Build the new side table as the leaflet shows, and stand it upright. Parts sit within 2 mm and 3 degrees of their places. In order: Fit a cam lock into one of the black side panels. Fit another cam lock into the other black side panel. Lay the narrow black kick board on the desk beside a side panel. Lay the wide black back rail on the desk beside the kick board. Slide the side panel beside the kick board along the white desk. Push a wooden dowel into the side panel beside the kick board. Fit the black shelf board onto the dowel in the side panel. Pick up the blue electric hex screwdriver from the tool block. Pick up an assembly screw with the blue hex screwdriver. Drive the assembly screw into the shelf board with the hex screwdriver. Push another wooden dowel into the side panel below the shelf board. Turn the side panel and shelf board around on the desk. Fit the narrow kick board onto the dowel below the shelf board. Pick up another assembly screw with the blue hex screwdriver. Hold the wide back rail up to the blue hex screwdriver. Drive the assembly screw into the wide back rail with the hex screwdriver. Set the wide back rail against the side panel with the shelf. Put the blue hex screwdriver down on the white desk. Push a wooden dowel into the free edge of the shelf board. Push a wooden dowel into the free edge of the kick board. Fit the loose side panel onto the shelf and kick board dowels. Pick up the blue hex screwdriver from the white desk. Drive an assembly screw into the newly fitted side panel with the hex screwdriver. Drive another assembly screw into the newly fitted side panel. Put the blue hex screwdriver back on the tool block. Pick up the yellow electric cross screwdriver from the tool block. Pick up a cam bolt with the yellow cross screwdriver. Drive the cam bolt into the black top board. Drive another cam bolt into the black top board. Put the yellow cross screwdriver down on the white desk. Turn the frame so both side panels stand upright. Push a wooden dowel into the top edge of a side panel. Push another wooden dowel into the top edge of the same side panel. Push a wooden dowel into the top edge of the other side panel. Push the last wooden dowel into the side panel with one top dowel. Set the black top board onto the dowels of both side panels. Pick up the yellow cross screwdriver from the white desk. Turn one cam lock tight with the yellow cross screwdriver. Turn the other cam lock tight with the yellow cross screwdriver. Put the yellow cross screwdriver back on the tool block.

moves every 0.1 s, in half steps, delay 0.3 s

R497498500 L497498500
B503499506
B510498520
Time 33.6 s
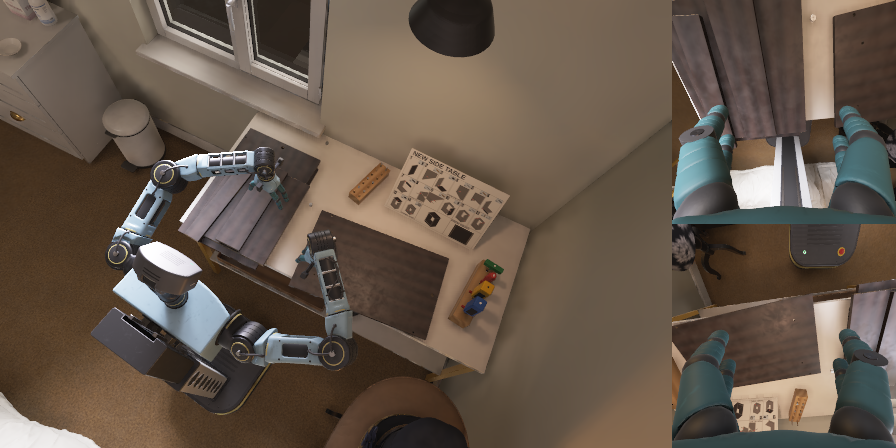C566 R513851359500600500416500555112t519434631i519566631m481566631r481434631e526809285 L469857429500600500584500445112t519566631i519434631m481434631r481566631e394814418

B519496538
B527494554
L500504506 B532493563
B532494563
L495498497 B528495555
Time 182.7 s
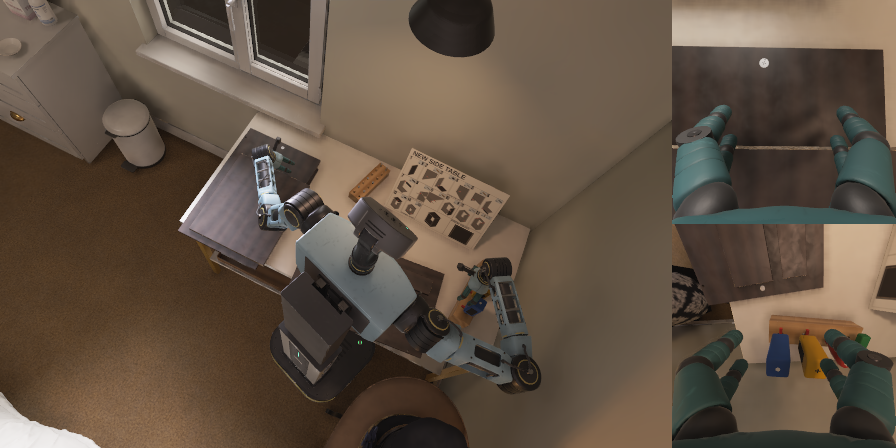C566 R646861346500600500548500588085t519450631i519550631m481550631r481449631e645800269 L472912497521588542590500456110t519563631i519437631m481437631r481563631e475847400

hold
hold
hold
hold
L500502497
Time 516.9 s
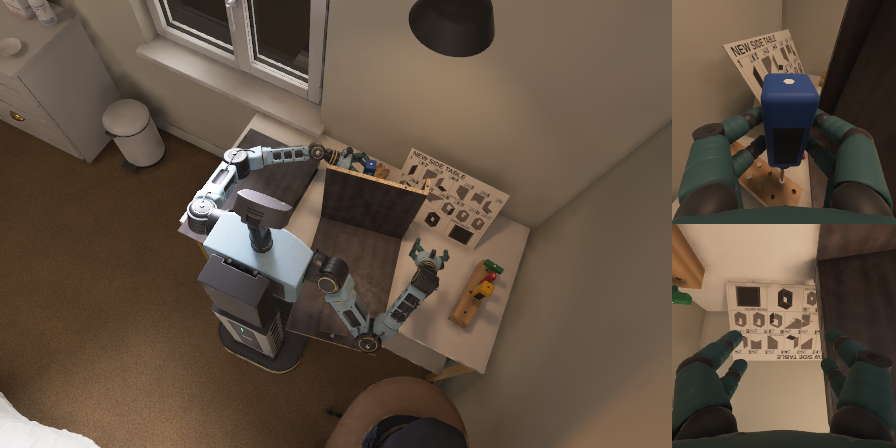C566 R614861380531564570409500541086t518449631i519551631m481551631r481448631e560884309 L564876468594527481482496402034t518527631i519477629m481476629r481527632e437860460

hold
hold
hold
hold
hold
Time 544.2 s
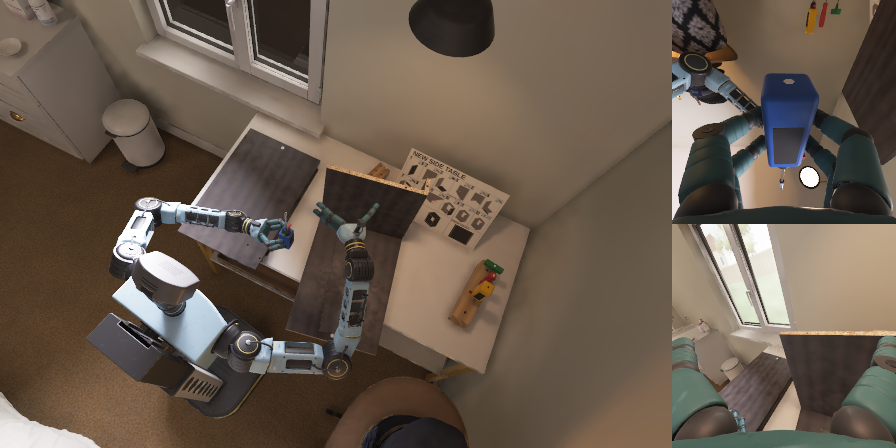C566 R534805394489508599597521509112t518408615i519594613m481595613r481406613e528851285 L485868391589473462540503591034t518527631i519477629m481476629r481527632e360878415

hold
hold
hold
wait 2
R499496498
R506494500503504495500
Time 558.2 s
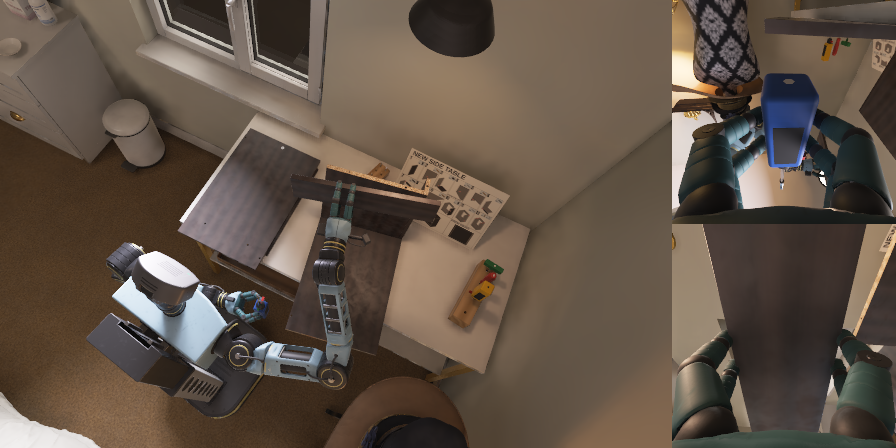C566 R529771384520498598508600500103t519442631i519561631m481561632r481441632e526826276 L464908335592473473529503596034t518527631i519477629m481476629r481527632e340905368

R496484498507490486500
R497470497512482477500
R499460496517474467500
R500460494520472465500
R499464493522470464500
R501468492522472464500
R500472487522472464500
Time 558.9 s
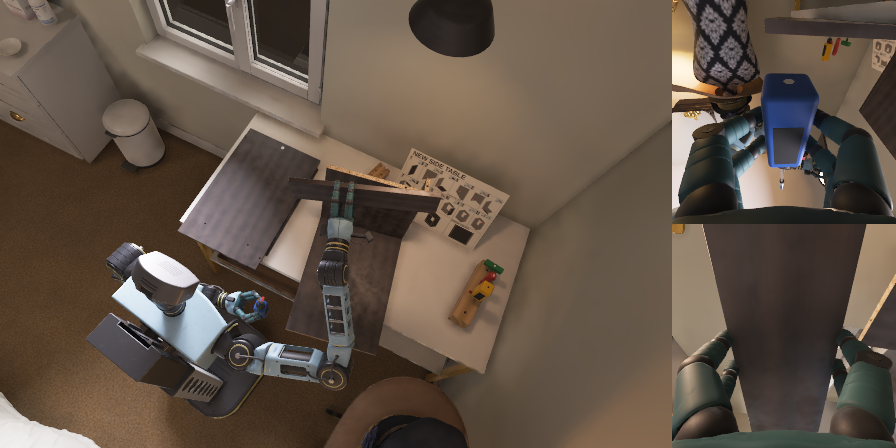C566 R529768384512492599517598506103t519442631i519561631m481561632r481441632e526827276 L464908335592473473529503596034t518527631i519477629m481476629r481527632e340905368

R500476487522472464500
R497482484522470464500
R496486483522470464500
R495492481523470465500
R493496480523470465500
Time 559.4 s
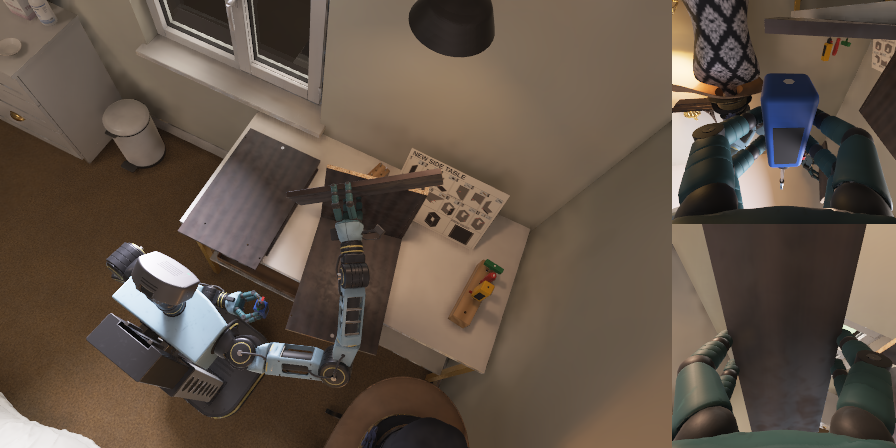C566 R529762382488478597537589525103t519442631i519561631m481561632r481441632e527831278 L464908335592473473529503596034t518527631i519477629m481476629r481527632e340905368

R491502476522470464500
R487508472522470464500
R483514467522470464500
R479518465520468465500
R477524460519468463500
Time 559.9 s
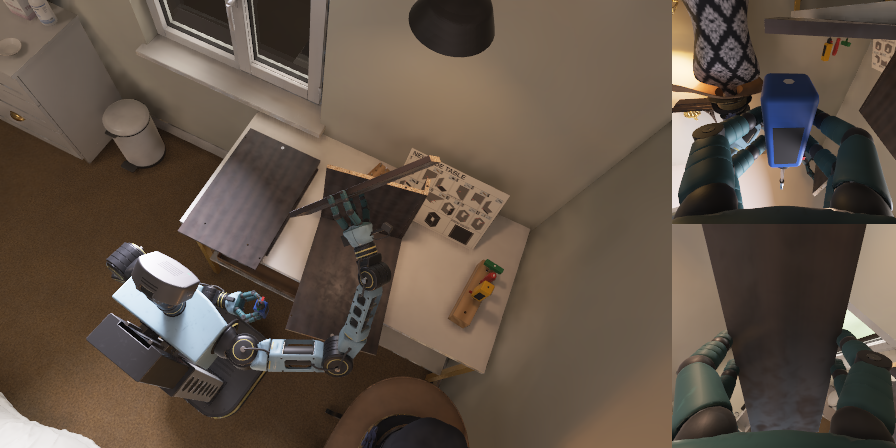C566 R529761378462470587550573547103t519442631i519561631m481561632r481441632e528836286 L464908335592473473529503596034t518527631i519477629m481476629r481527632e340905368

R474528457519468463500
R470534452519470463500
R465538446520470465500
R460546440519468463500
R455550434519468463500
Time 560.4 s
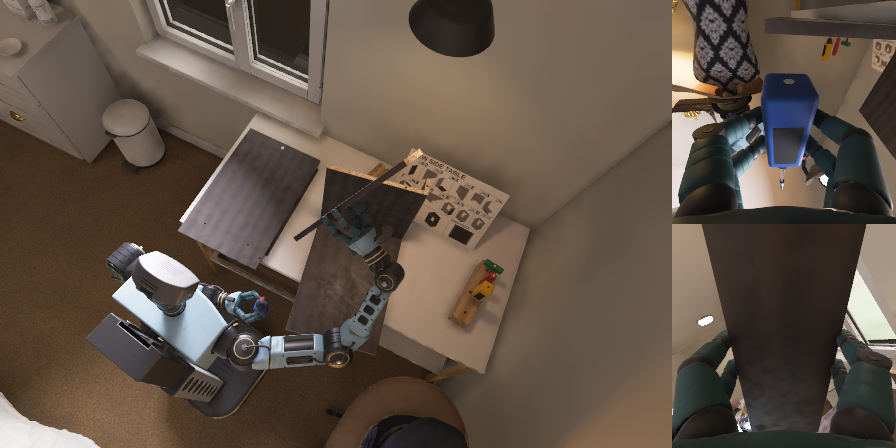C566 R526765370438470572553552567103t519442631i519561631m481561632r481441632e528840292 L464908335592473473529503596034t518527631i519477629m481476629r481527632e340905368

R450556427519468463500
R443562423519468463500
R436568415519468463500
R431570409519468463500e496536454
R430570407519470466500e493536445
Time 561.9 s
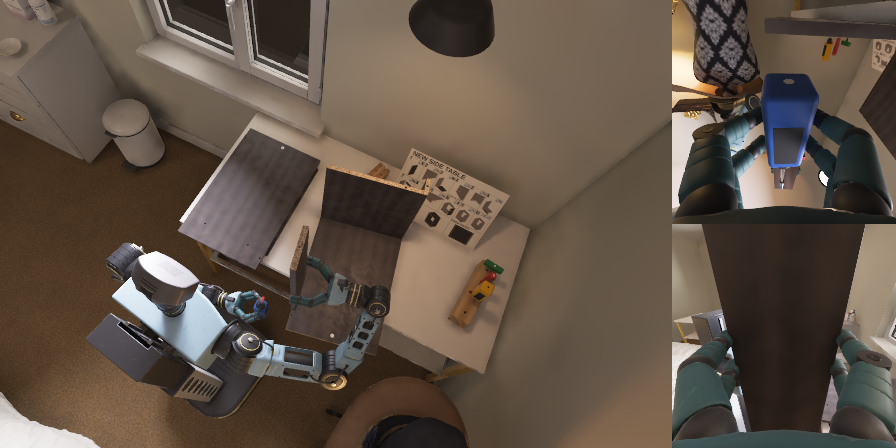C566 R500795331403500526526500597103t519442631i519561631m481561632r481441632e526854277 L464908335592473473529503596034t518527631i519477629m481476629r481527632e340905368

R496504498e499508498 L499504498e503508500
R496514498e499516498 L499514498e503516500
R496526498e500528500 L497526500e501528502
R496536501501500502500e500538500 L497536500e500538500
R496544501e500548500 L497546500e500548500
R496554501e499556498 L497554500e502554499
R496562498e499560496 L497562500e504556499
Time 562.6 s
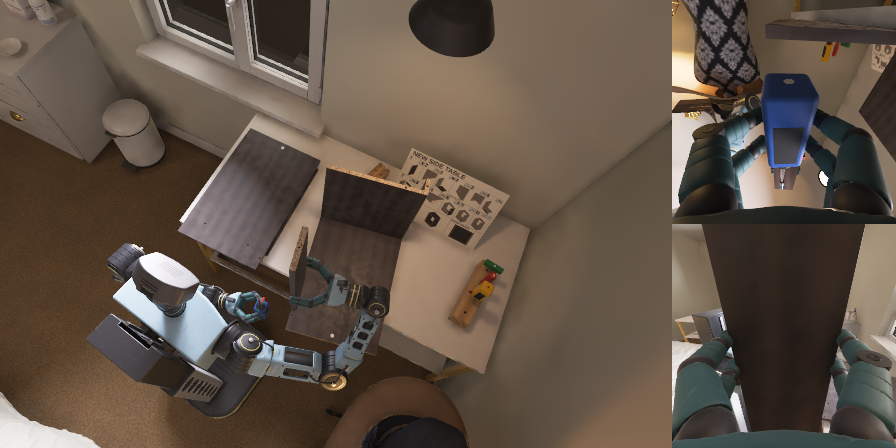C566 R500797331403500525525500597103t519442631i519561631m481561632r481441632e526856277 L464910335592473473529503596034t518527631i519477629m481476629r481527632e341907368

R496562498e499560496 L497562500e504556499
R496558498e499556498 L497558500e503556500
R496552498e501554502 L499552498e502556499
R496552498e501554502 L499552498e500556500
R496552498e501554502 L497552500e502556499
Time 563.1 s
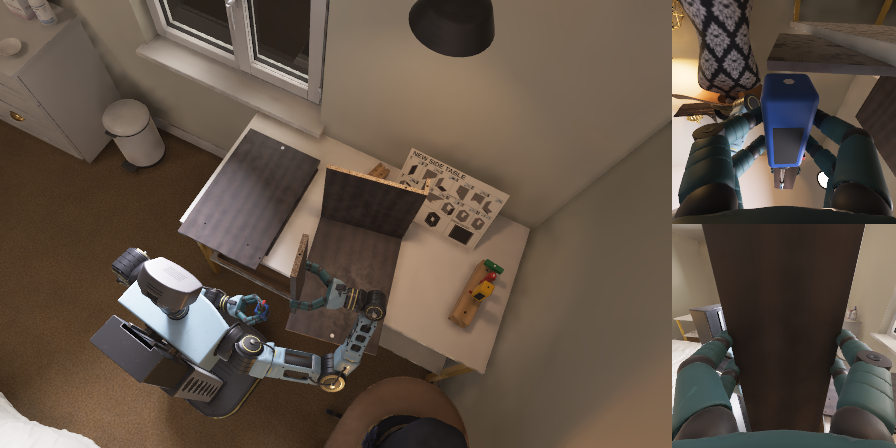C566 R500809331403499525525500597103t519442631i519561631m481561632r481441632e526868276 L464921335592473473529503596034t518527631i519477629m481476629r481527632e341918368

R496554498e501554502 L497554500e501556502
R496554501e501556502 L497556500e501556502
R496552501e501554502 L497554500e501556502
R496554501e501556502 L497554500e502556499
R496552498e501554502 L499552498e502556499
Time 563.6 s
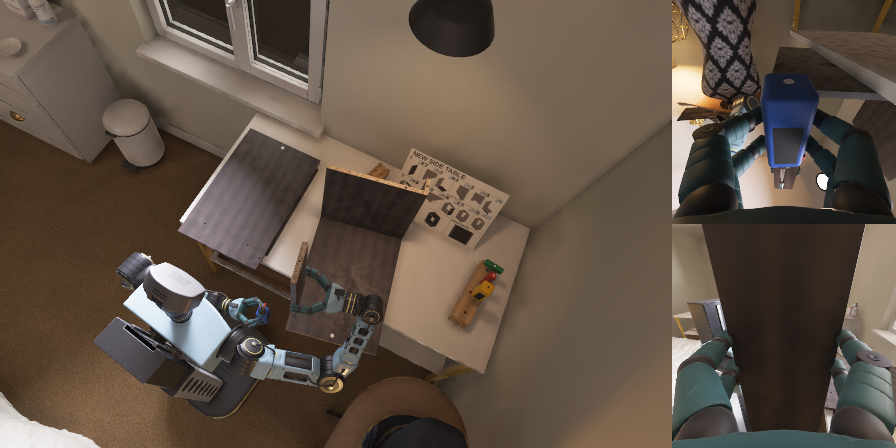C566 R500820331403499525525500597103t519442631i519561631m481561632r481441632e526879276 L464933335592473473529503596034t518527631i519477629m481476629r481527632e341929368

R496552498e501554502 L499552498e502556499
R496552498e501554502 L499552498e503556500
R497552500e501554502 L497552500e501556502
R496554498r501572484e501556502 L497554500e501556502
R496552498e500554503 L497552500e500556500
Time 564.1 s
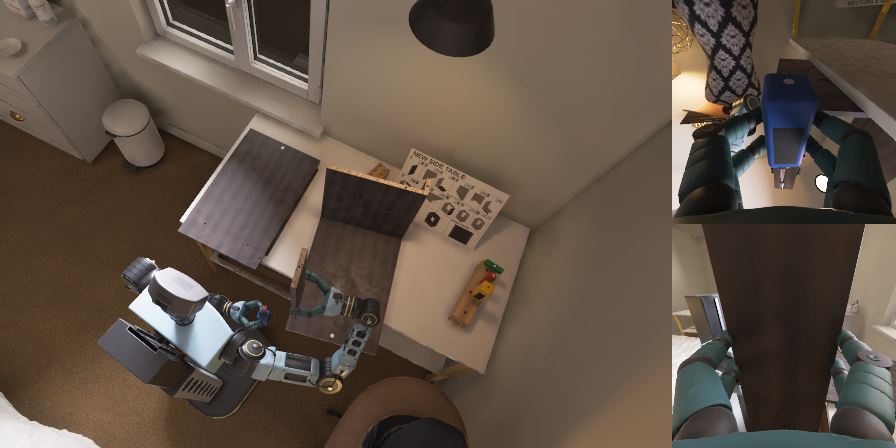C566 R500832331403499525525500597103t519442631i519561631m481561632r481441632e526891276 L464944335592473473529503596034t518527631i519477629m481476629r481527632e341941368

R496552498e501554502 L498554501e502556499
R497552500e501554502 L498554501e502556499
R497554500e501554502 L500554500e502556499
R497552500e501554502 L499552498e503556500
R496552498e501554502 L499552498e501556502
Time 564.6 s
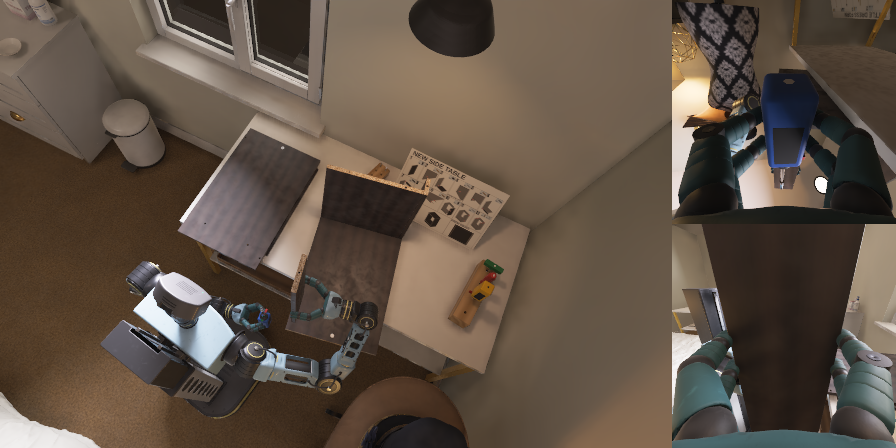C566 R500843331403499525525500597103t519442631i519560631m481561632r481441632e526902276 L464956335592473473529503596034t518527631i519477629m481476629r481527632e341952368

R494552500e501554502 L497552500e500556500
R494552500e501554502 L497552500e500556500
R497552500e501554502 L497552500e500556500
R497552500e501556502 L499554498e501556502
R497554500e501556502 L499554498e503556500
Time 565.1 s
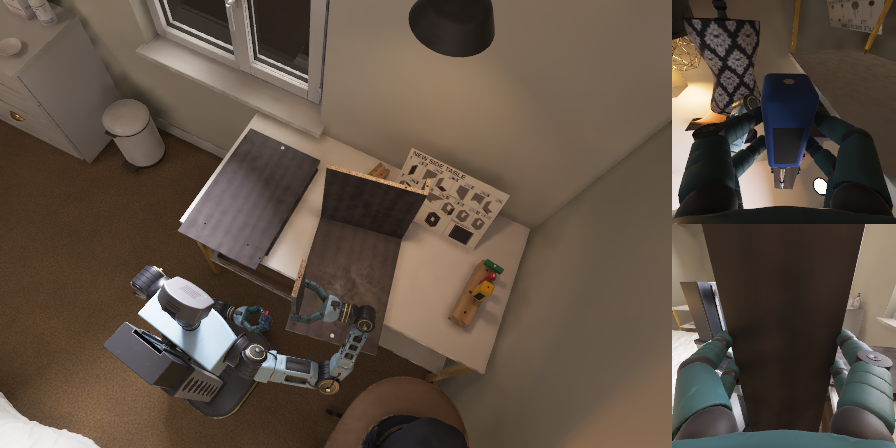C566 R500854331403499525525500597103t519442631i519560631m481561632r481441632e526913276 L464967335592473473529503596034t518527631i519477629m481476629r481527632e341963368

R496550498e501554504 L500550500e500556500
R496542498e502550506 L498544501e498556501
R496532498e504540507 L498534501e498548501
R497522500e502528506 L497524500e498532501
Le500516500
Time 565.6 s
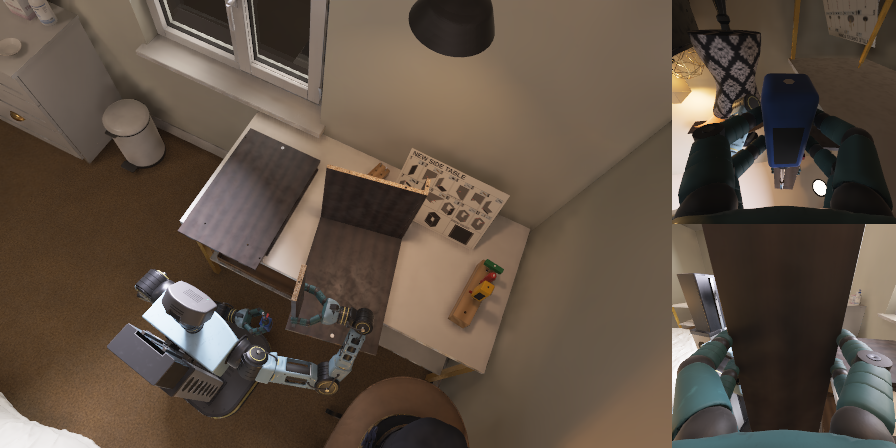C566 R500866331403499525525500597103t519442631i519560631m481561632r481441632e526925276 L464978335592473473529503596034t518527631i519477629m481476629r481527632e341975368

hold
hold
hold
R484508503499504498500 L517508496
R472516508499506498500 L538518492
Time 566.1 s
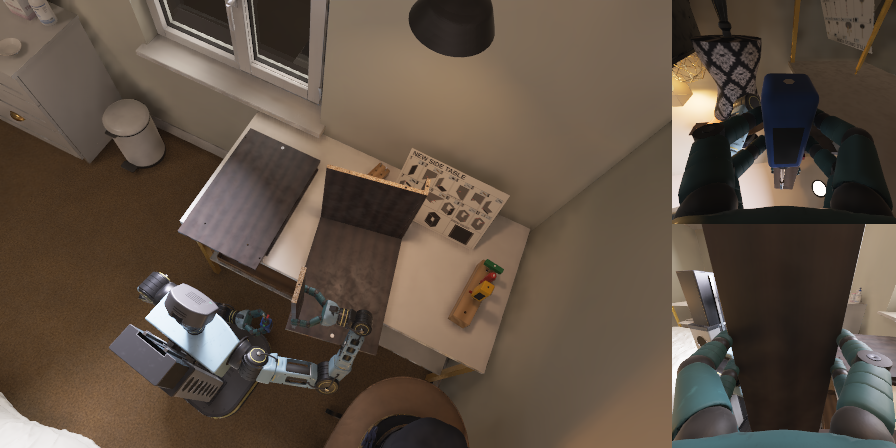C566 R500871331403499525525500597103t519442631i519560631m481561632r481441632e526930277 L464983335592473473529503596034t518527631i519477629m481476629r481527632e340981368

R465522511499508498500 L564532486
R466522510499508498500i501422481r501572484 L580542483
R475514508 L591546481
L594546481
L585536483
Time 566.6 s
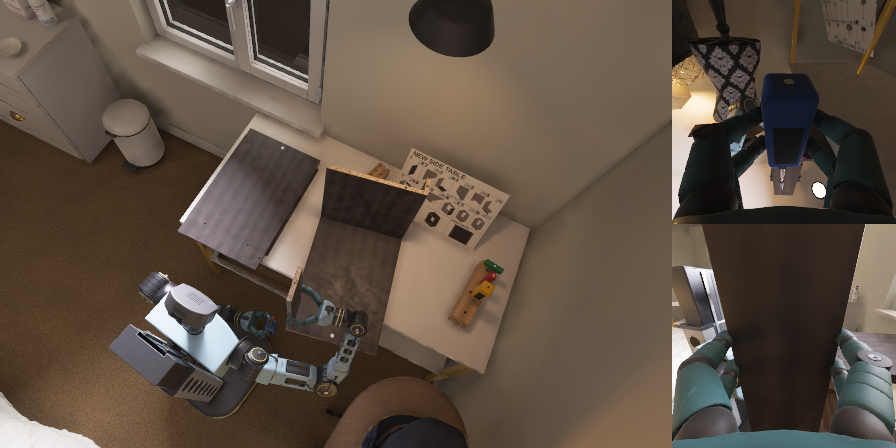C566 R496873332404500528528500596103t519442631i519560631m481561632r481441632e526932275 L470987334592472473529503596034t518527631i519477629m481476629r481527632e346983367

L571522488
L545496491
L525472495
L509456498
L502452499500498500500
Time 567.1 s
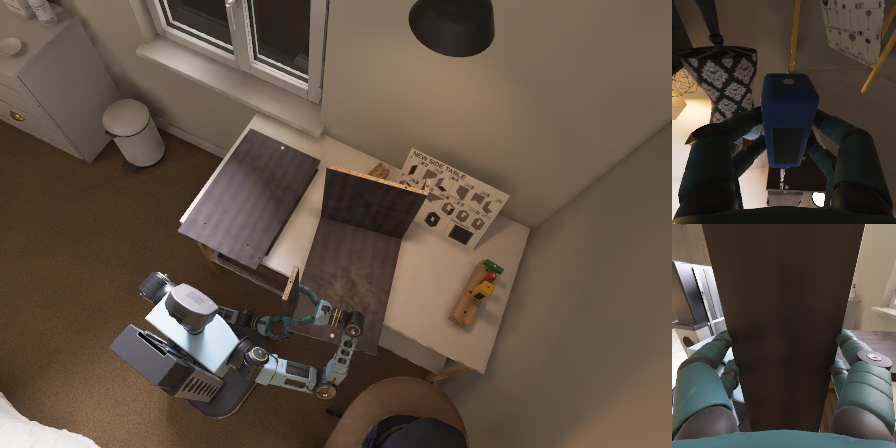C566 R494875333405500530530501595103t519442631i519560631m481561632r481441632e525933273 L488994331592472473529503596034t518527631i519477629m481476629r481527632e365986362

L497464500
hold
hold
hold
hold
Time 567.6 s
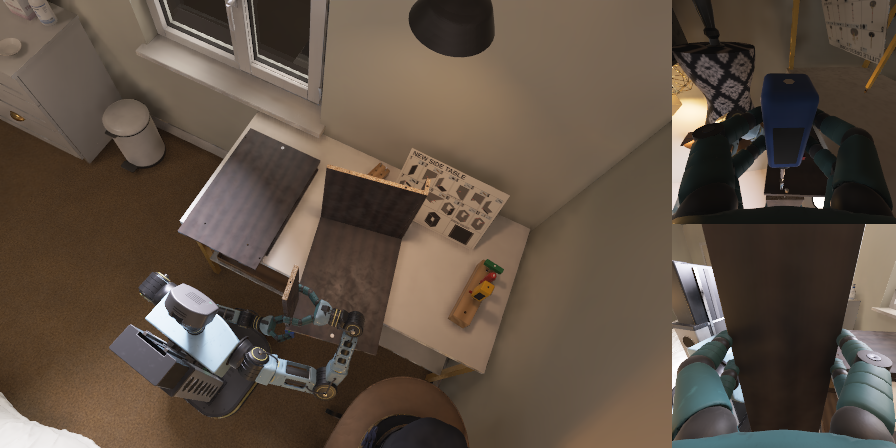C566 R494875333405500530530501595103t519442631i519560631m481561632r481441632e525933273 L490987330593473474528503596034t518527631i519477629m481476629r481527632e366986362

hold
hold
R499498498
hold
hold
R497498500
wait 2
L500498500
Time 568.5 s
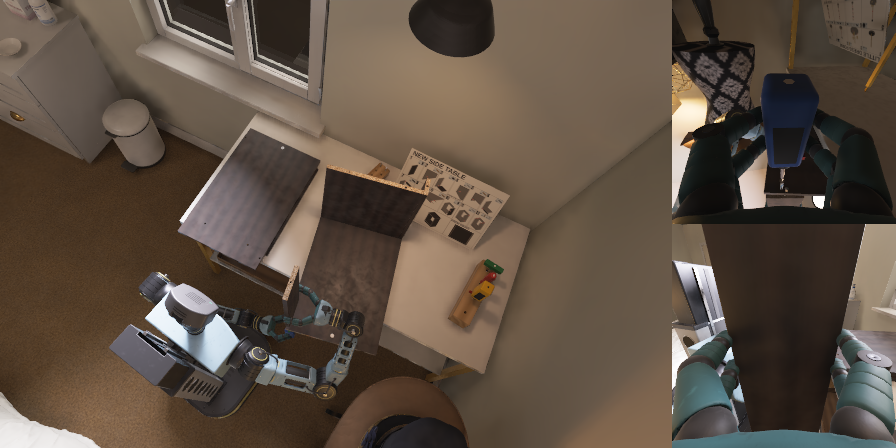C566 R495875333405500530530501595103t519442631i519560631m481561632r481441632e525933273 L490987330593473474528503596034t518527631i519477629m481476629r481527632e366986362

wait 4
L498496501
L500494506
L502492509
L502492512
L503490513
L503490513
L502490512
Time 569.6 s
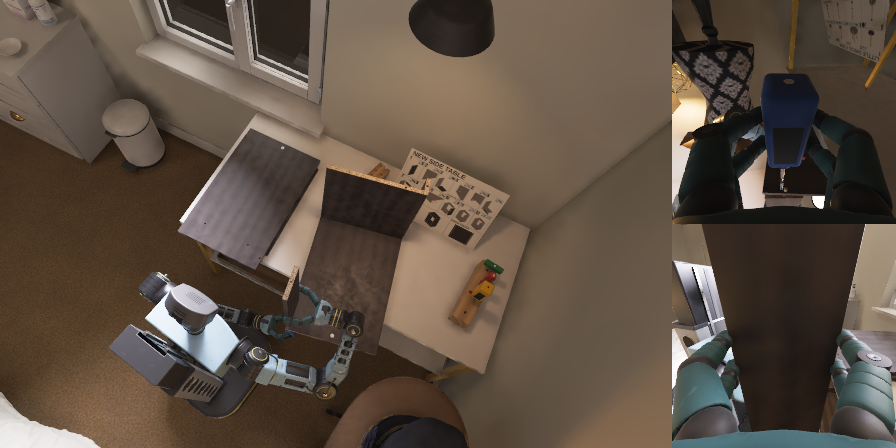C566 R495875333405500530530501595103t519442631i519560631m481561632r481441632e525933273 L490987331593473474528503596034t518527631i519477629m481476629r481527632e366986362

L501490507
L500488503500500500500
L500488500
L499490498
L497490500
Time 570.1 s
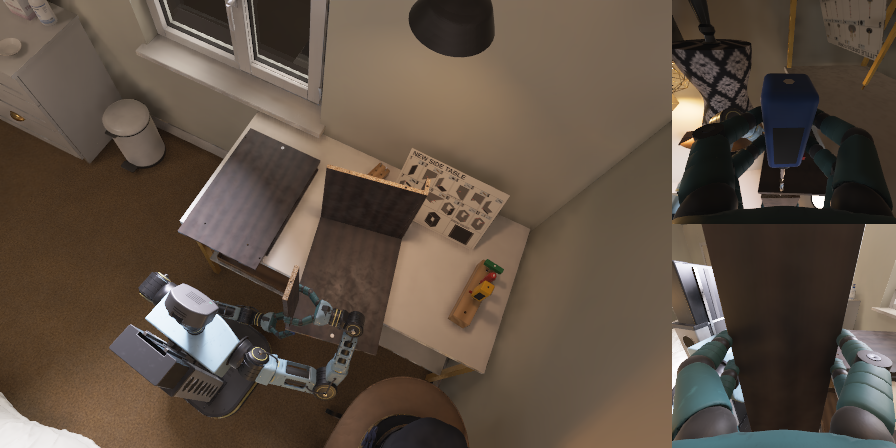C566 R495875333405500530530501595103t519442631i519560631m481561632r481441632e525933273 L491985334593473474528503596034t518527631i519477629m481476629r481527632e366986364

L497490500
L497490500
L499490498
L499488498
L500486500
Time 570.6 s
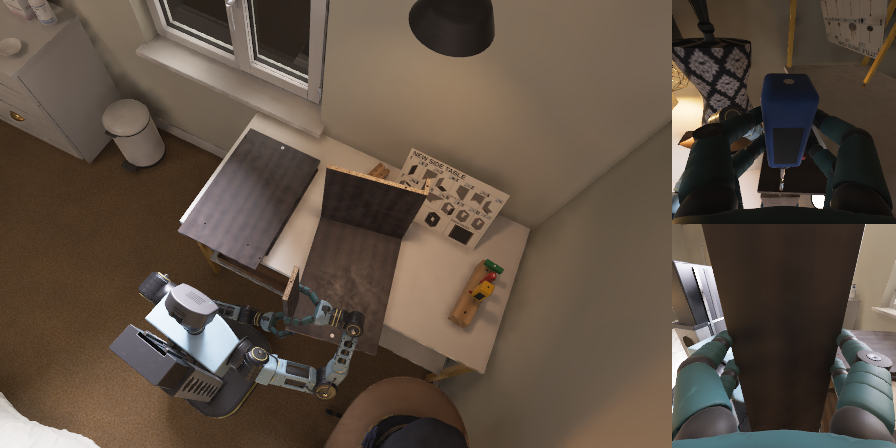C566 R495875333405500530530501595103t519442631i519560631m481561632r481441632e525933273 L491983334593473474528503596034t518527631i519477629m481476629r481527632e366986364

L498486501
L498486501
L497486500
Rt500552495r501571485 L499486498
L499486498
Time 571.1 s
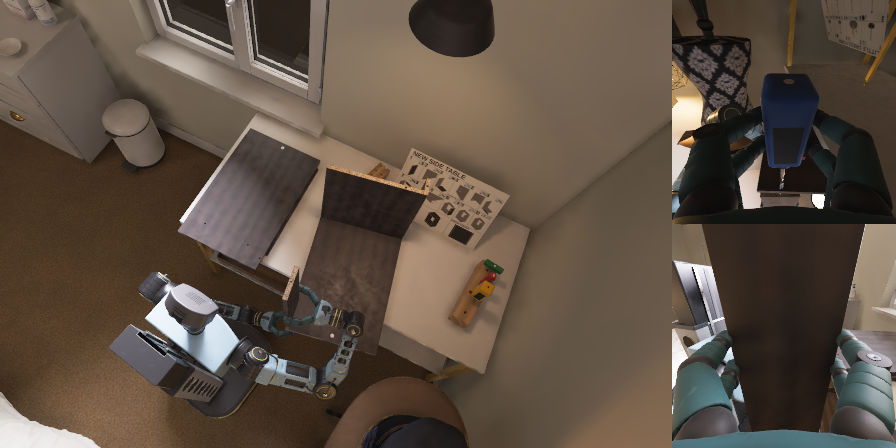C566 R495875333405500530530501595103t519442631i519560631m481561632r481441632e525933273 L491981334593473474528503596034t518527631i519477629m481476629r481527632e366986365

L499484498
L497484500
L497486500
L498486501
L500486500
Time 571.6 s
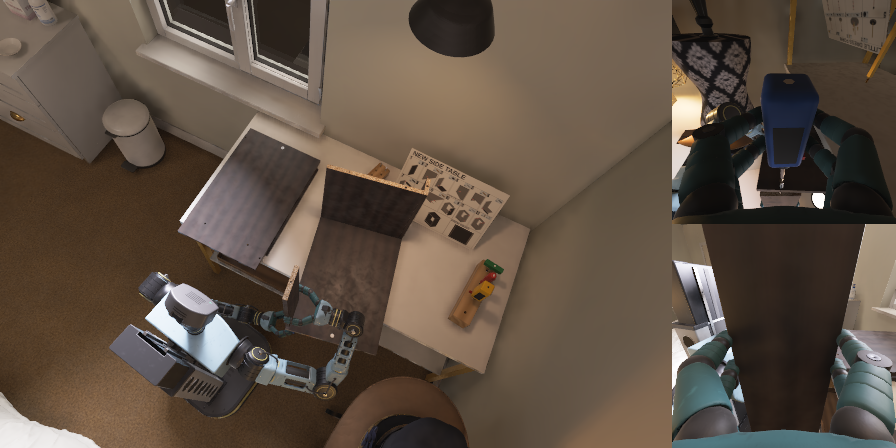C566 R495875333405500530530501595103t519442631i519560631m481561632r481441632e525933273 L491979334593473474528503596034t518527631i519477629m481476629r481527632e366986365

L500484500
L499486498
L497486500
L497486500
L497484500
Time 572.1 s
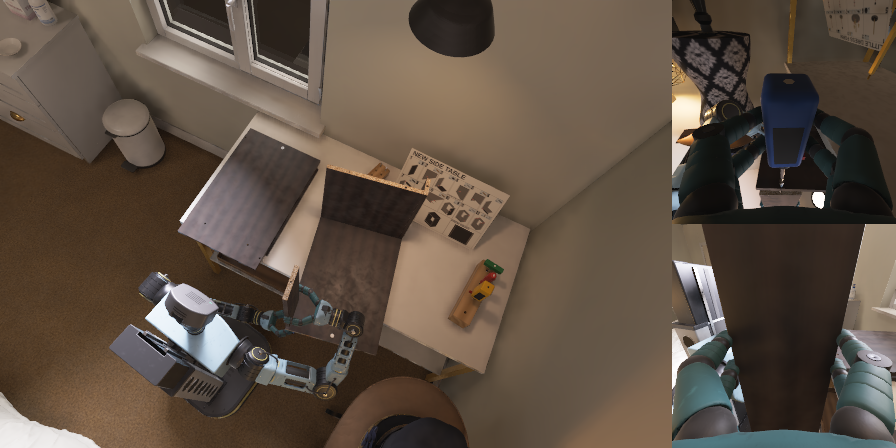C566 R495875333405500530530501595103t519442631i519560631m481561632r481441632e525933273 L491976334593473474528503596034t518527631i519477629m481476629r481527632e365986365

L499484498
L499486498
L500486500
L498484501
L498484501
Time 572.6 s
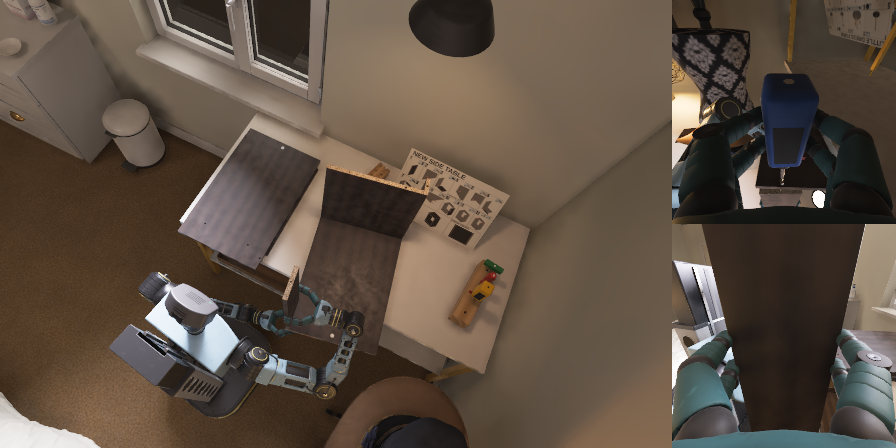C566 R495875333405500530530501595103t519442631i519560631m481561632r481441632e525933273 L491974334593473474528503596034t518527631i519477629m481476629r481527632e365986365

L497486500
L499490498
hold
hold
hold
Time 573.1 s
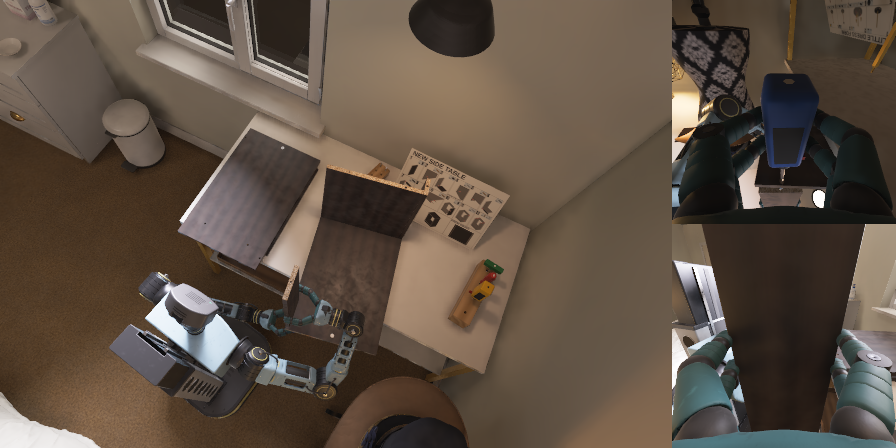C566 R495875333405500530530501595103t519442631i519560631m481561632r481441632e525933273 L491972334593473474528503596034t518527631i519477629m481476629r481527632e365986366

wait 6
R496500501
R491504502
R491506502
R493508501
R496508501
R497508500
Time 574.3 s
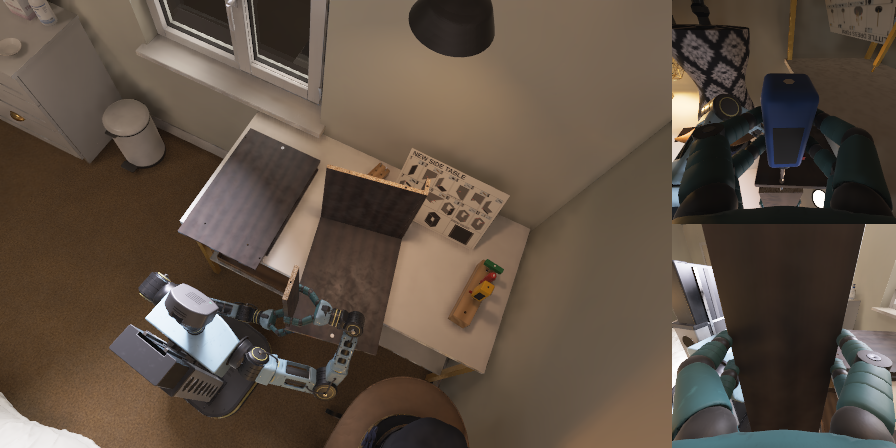C566 R494875333405500530530501595103t519442631i519560631m481561632r481441632e525933273 L491971334593473474528503596034t518527631i519477629m481476629r481527632e365986366

R497508500
R496506498
R496506498
R497506500
R497506500
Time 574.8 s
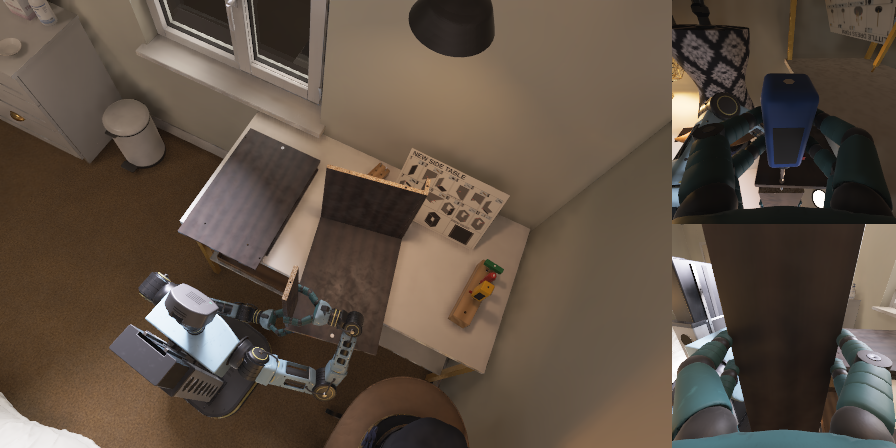C566 R494878334405500530530501595103t519442631i519560631m481561632r481441632e524935272 L491971334593473474528503596034t518527631i519477629m481476629r481527632e365986366

R497506500
R496506498
R496506498
R496506498
R497506500e498502494
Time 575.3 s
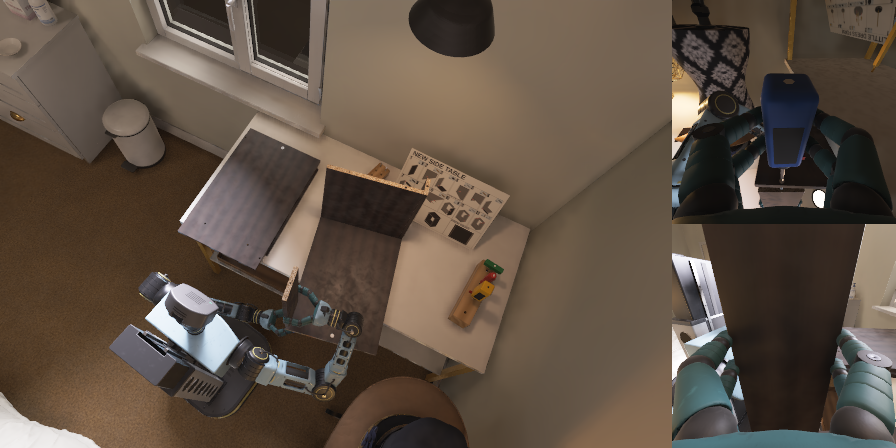C566 R494879334405500530530501595103t519442631i519560631m481561632r481441632e524936272 L491971334593473474528503596034t518527631i519477629m481476629r481527632e365986366

R497504500e498500491
hold
R497496500
R497496500
hold
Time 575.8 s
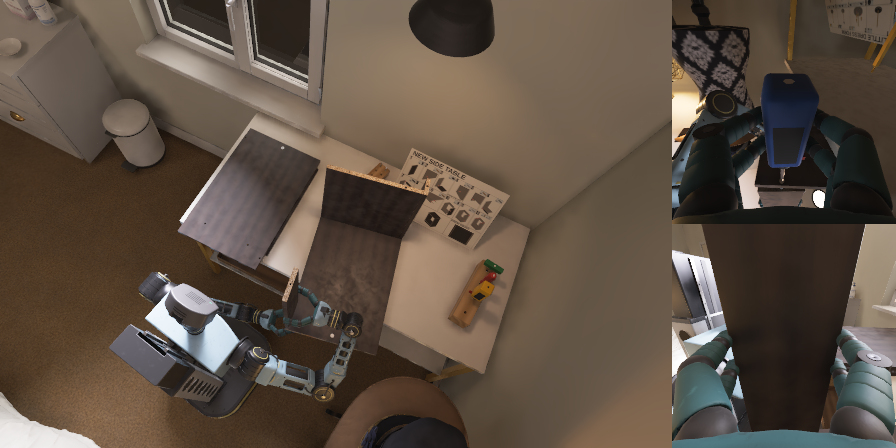C566 R494881334405500530530500595103t519442631i519560631m481561632r481441632e523937271 L491971334593473474528503596034t518527631i519477629m481476629r481527632e365986366

hold
hold
hold
hold
hold
R497500500
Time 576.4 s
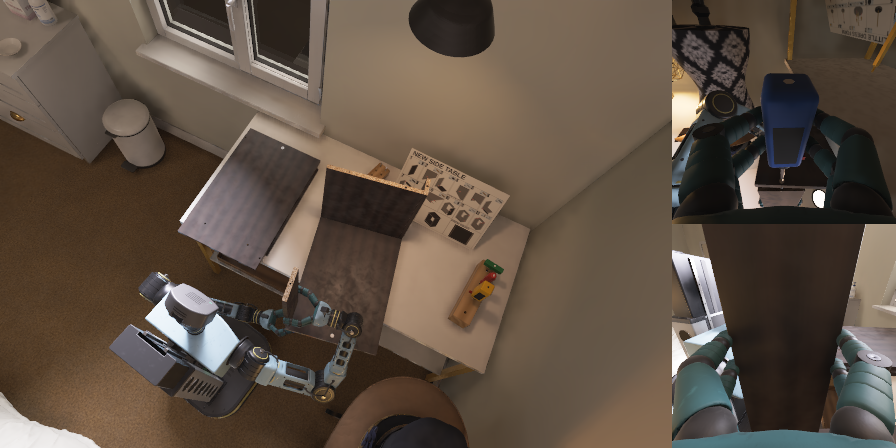C566 R494881334405500530530501595103t519442631i519560631m481561632r481441632e523937271 L491971334593473474528503596034t518527631i519477629m481476629r481527632e365986366

hold
hold
hold
R494500500
R496500498
R497496500
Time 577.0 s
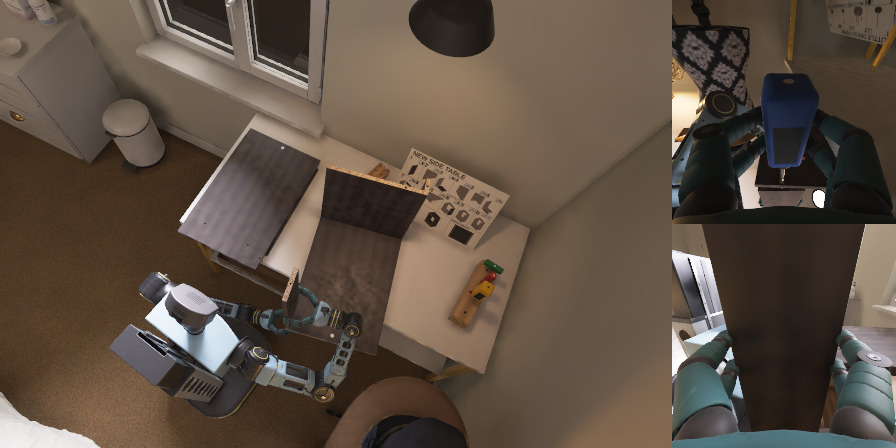C566 R494881334405500530530501595103t519442631i519560631m481561632r481441632e523937271 L491971334593473474528503596034t518527631i519477629m481476629r481527632e365986366

R498496501
hold
R497494500
R499496498
R500498497
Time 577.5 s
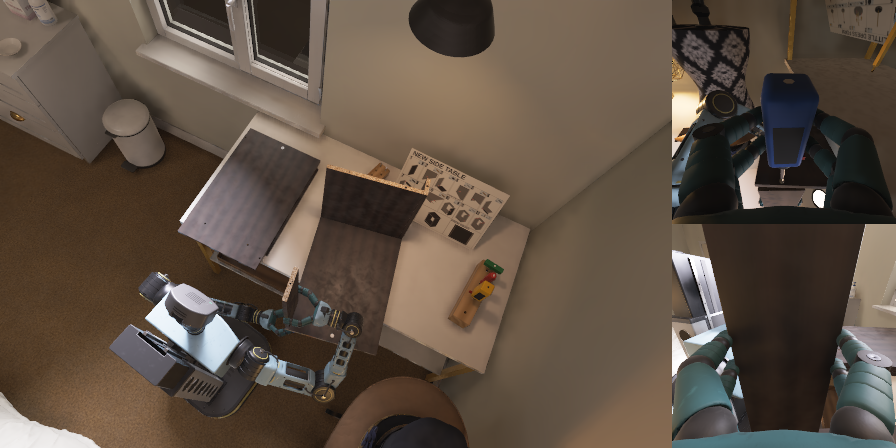C566 R494881334405500530530501595103t519442631i519560631m481561632r481441632e523937271 L491971334593473474528503596034t518527631i519477629m481476629r481527632e365986366

R499500498
R496500498
Rt500553495r501570486
R497500500
R497500500
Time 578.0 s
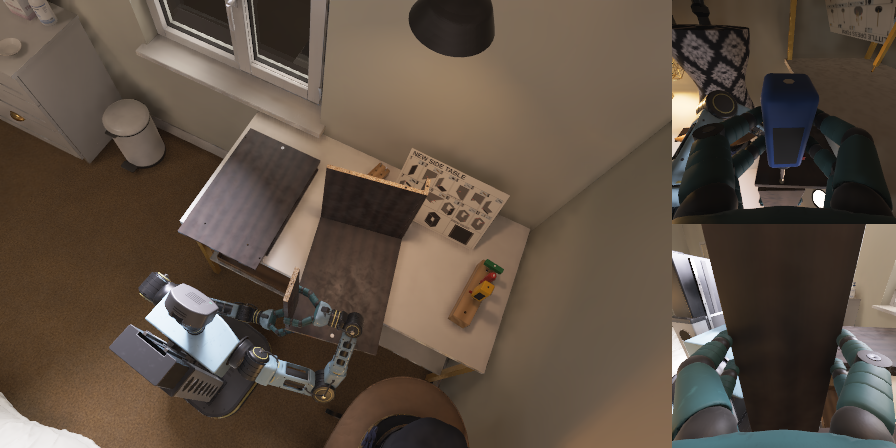C566 R494881334405500530530501595103t519442631i519560631m481561632r481441632e523937271 L491971334593473474528503596034t518527631i519477629m481476629r481527632e365986366

hold
hold
R495496497
hold
R495496497
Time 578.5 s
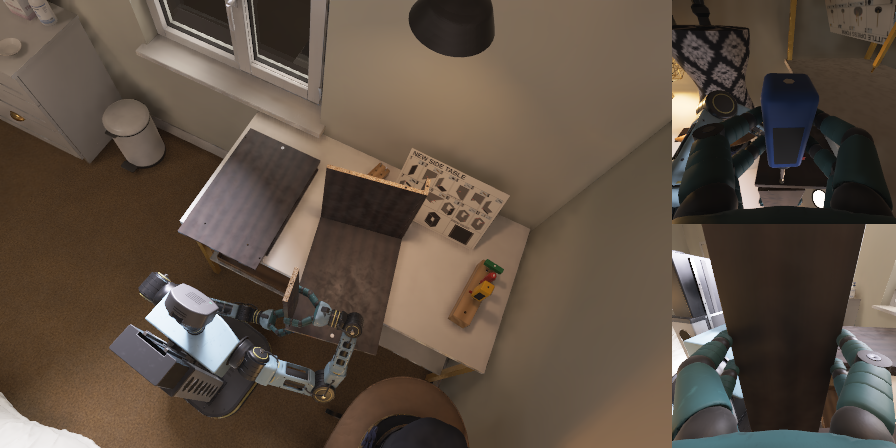C566 R494881334405500530530501595103t519442631i519560631m481561632r481441632e523937271 L491972334593473474528503596034t518527631i519477629m481476629r481527632e365986366

R494494500
R494494502
R494498502
R497500500
hold
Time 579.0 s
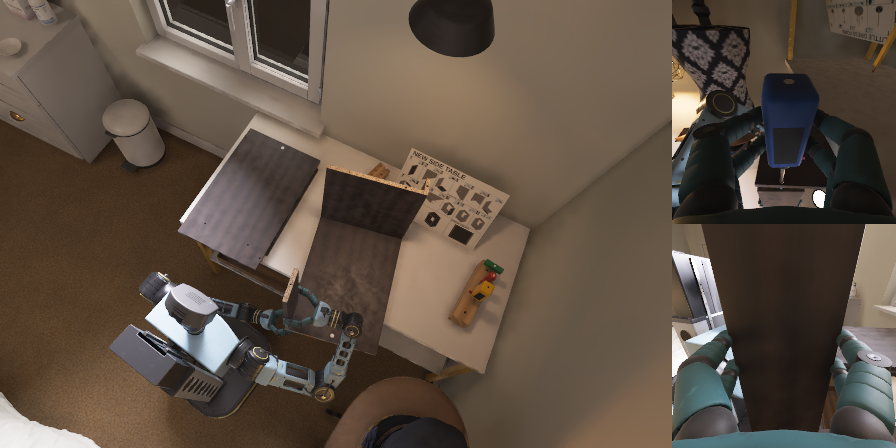C566 R494881333405500530530500595103t519442631i519560631m481561632r481441632e523937271 L491971334593473474528503596034t518527631i519477629m481476629r481527632e365986366

R499500498
R497500500
hold
hold
R494500500
R497498500
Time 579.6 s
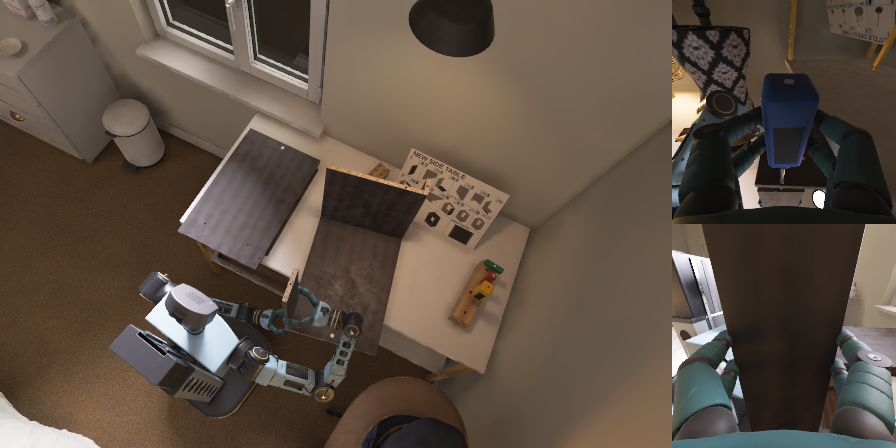C566 R494881333405500530530500595103t519442631i519560631m481560632r481441632e523937271 L491971334593473474528503596034t518527631i519477629m481476629r481527632e365986366

R497496503
R498496501
R497498500
R496500498
hold
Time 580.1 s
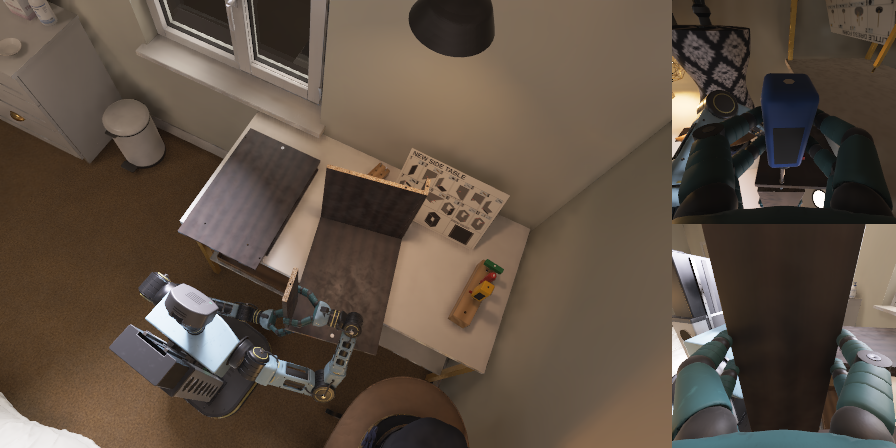C566 R494881334404500530530501596103t519442631i519560631m481560632r481441632e523937271 L491971334593473473528503596034t518527631i519477629m481476629r481527632e365986366

R497502500
R496502501
hold
R496502501
hold
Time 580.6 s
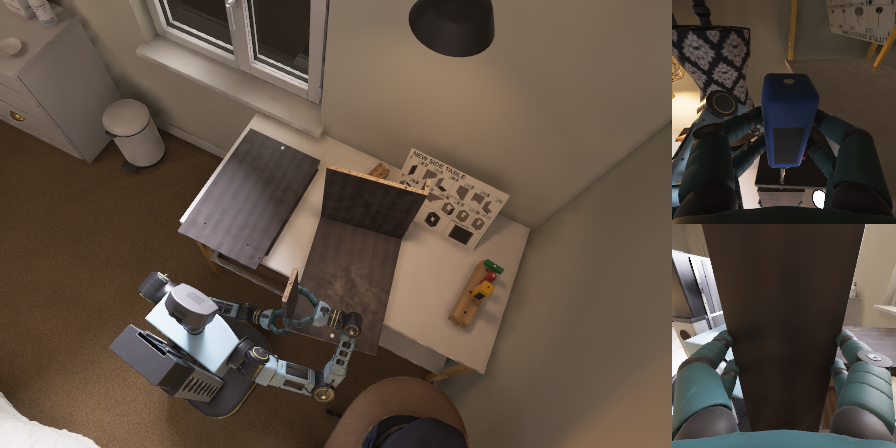C566 R494881333404500530530501596103t519442631i519560631m481560632r481441632e523937271 L491972334593473473528503596034t518527631i519477629m481476629r481527632e365986366

hold
R497502500
R497502500500498500500
R497504500500496500500
R497504500500492500500
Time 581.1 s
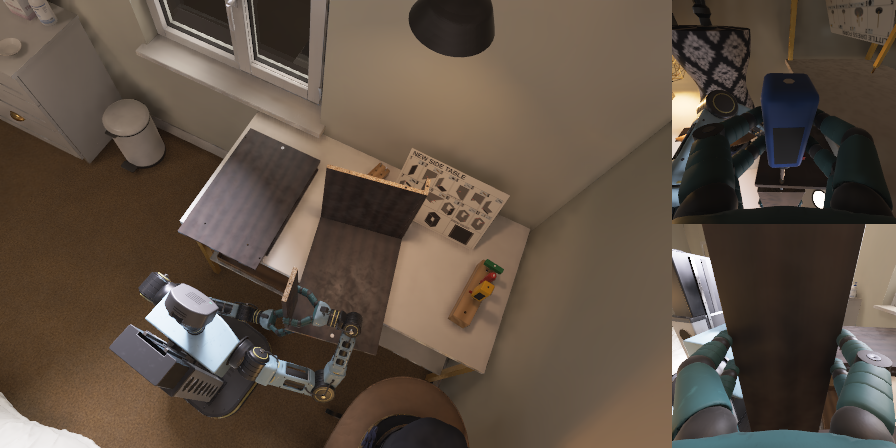C566 R494882334404500530530500596103t519442631i519560631m481560632r481441632e523937271 L491972334593473473528503596034t518527631i519477629m481476629r481527632e365986366

R497506500502492499500 L500494500
R496506501502492499500
hold
R497504503502498499500
Rt499553494i501421480m501423482r501570486
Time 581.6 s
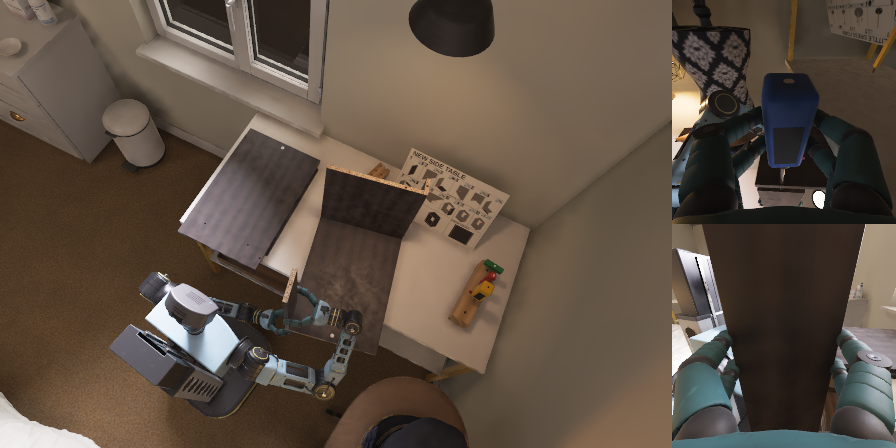C566 R494882333403500525525500597103t519442631i519560631m481560632r481441632e524938273 L491972334593473473529503596034t518527631i519477629m481476629r481527632e365986366

R498502501
R498502501499502498500
R497502500496502498500
hold
hold
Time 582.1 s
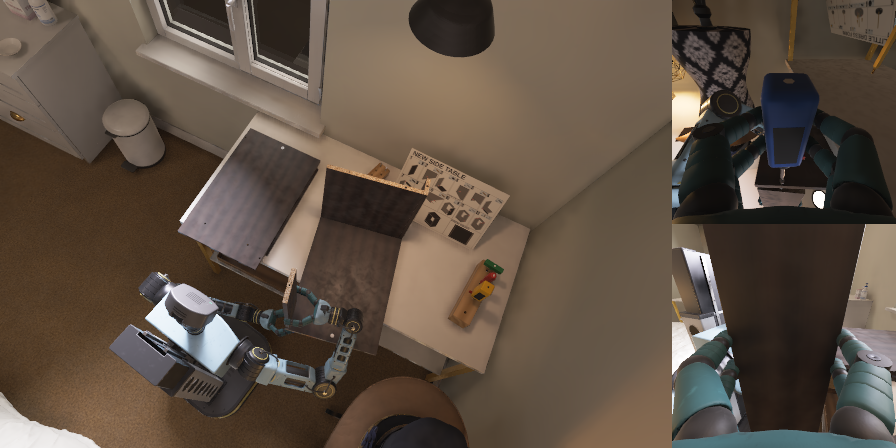C566 R494882333403500523523499597103t519441631i519560631m481560632r481441632e524938274 L491972334592473473529503596034t518527631i519477629m481476629r481527632e365986366

R497500500
hold
hold
hold
hold
